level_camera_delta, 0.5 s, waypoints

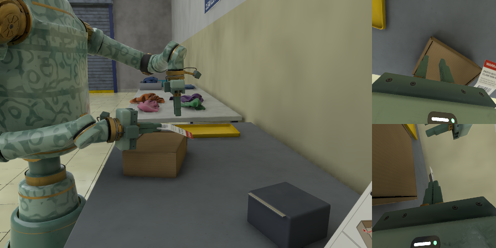R -89 198 810, 83 8 54, 8 -100 1, 0. L -33 191 1013, 3 100 0, 17 -1 -99, 28. Base. Camera 353, 0 23 97, 100 0 0

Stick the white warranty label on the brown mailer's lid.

R500500500500501500499 L500500500 B471593436
